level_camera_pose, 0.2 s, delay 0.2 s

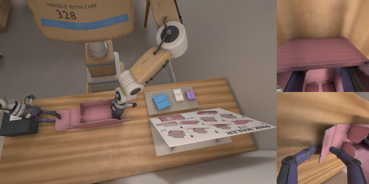R -366 717 139, 55 83 -9, 82 -52 25, 31, tips 0 -25 146, 0 23 147. L -81 737 171, -29 95 -15, 20 -9 -97, 0, tips 0 4 144, 0 -6 144. Base. Camera 754, 7 92 38, 100 -7 0
R409679285555583491582448525031t500500500i500500500 L480684293471595485520491403000t500500500i500500500 B500500500

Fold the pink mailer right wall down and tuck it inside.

R416681286555583491582448524044t500494500i500507500 L480687293472595486520492402000t500472481i500541469
